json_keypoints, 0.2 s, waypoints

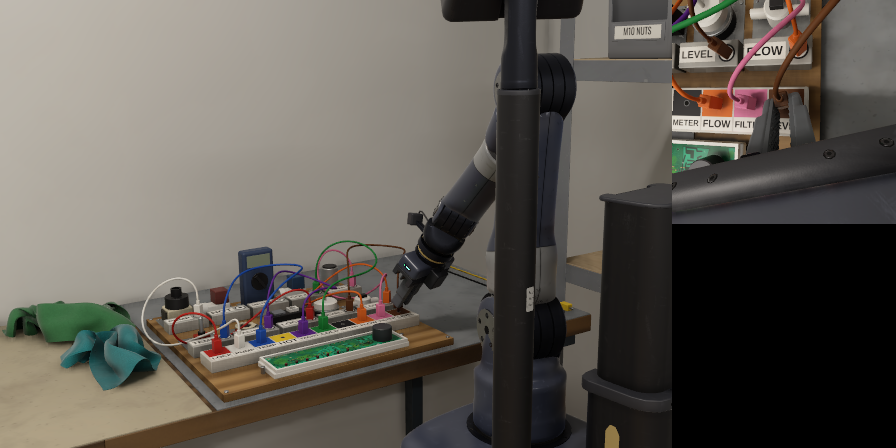R 399 -48 65, 57 9 -81, 15 -99 0, 13. Base. Camera -724 911 547, 79 -57 -22, -59 -81 -3
{"arm": {"points": [330.6, -58.3, 162.9, 396.9, -31.8, 65.1, 401.9, -64.2, 65.2]}, "base": [0.0, 0.0, 0.000]}

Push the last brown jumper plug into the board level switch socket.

{"arm": {"points": [329.9, -57.8, 155.2, 397.1, -37.7, 57.4, 400.2, -57.4, 57.4]}}
